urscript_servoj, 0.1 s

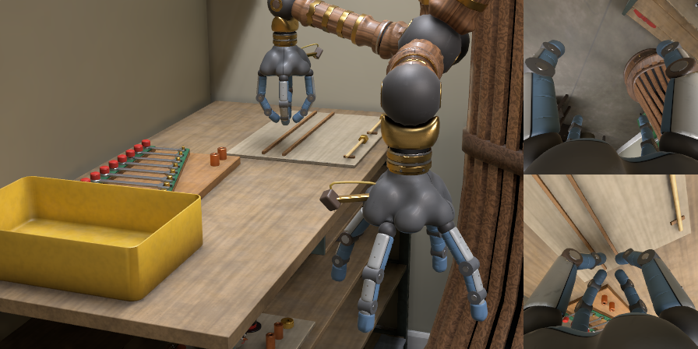R joints 5 -20 60 115 17 -104 -116, 145 -627 102, -1 -1 -100, 55 83 -1, 31, tips 0 -25 179, 25 0 179, 0 25 179, -25 0 179. L joints -69 37 113 113 -33 -96 64, 476 328 105, 0 0 -100, 44 -90 0, 195, tips 0 110 179, 110 0 179, 0 -110 179, -110 0 179. Torso joints 591. Base. Camera 1157 1236 653, -43 -85 -32, -89 46 -2
servoj([0.0919, -0.3432, 1.0474, 2.0138, 0.2960, -1.8188, -2.0204]) # right
rq_move(215) # right
set_thumb([0.000, -0.025, 0.179]) # right
set_index([0.025, 0.000, 0.179]) # right
set_middle([0.000, 0.025, 0.179]) # right
set_ring([-0.025, 0.000, 0.179]) # right
servoj([-1.2130, 0.6376, 1.9721, 1.9774, -0.5835, -1.6806, 1.1156]) # left
rq_move(0) # left
set_thumb([0.000, 0.110, 0.179]) # left
set_index([0.110, 0.000, 0.179]) # left
set_middle([0.000, -0.110, 0.179]) # left
set_ring([-0.110, 0.000, 0.179]) # left
set_torso([0.591])
set_base([0.000, 0.000, 0.0000])

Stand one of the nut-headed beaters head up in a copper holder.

servoj([0.1451, -0.4870, 1.0002, 2.0465, 0.4092, -1.7509, -2.1379]) # right
set_index([0.025, 0.000, 0.178]) # right
set_middle([0.000, 0.025, 0.178]) # right
servoj([-1.2127, 0.6375, 1.9716, 1.9764, -0.5836, -1.6797, 1.1162]) # left
